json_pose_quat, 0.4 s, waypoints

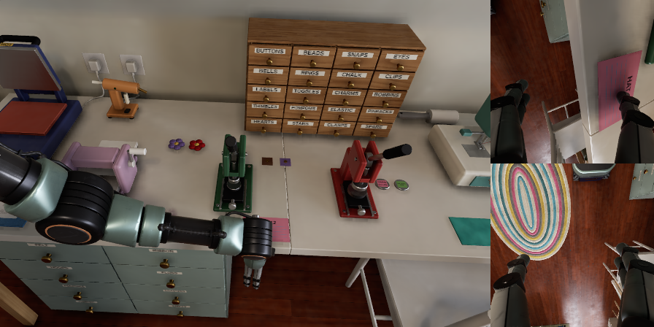R 657 -237 322, 0 0 -100, 0 100 0, 126, tips 0 -75 146, 12 74 147, -12 74 147. L 546 405 -15, 8 37 -93, 20 90 38, 126, tips 0 77 144, 12 -74 147, -12 -74 147. Camera 505 -22 749, -1 71 -71, 100 4 3
{"right": {"position": [0.657, -0.237, 0.322], "rotation": [0.002, 0.000, -1.000, 0.001], "gripper": 0.126, "thumb": [0.000, -0.075, 0.146], "index": [0.012, 0.074, 0.147], "middle": [-0.012, 0.074, 0.147]}, "left": {"position": [0.546, 0.405, -0.015], "rotation": [0.021, 0.109, 0.975, 0.192], "gripper": 0.126, "thumb": [0.000, 0.077, 0.144], "index": [0.012, -0.074, 0.147], "middle": [-0.012, -0.074, 0.147]}}

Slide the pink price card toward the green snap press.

{"right": {"rotation": [0.001, 0.000, -1.000, 0.001]}, "left": {"position": [0.481, 0.405, -0.017], "rotation": [0.019, 0.108, 0.976, 0.189], "gripper": 0.118, "thumb": [0.000, 0.073, 0.146]}}
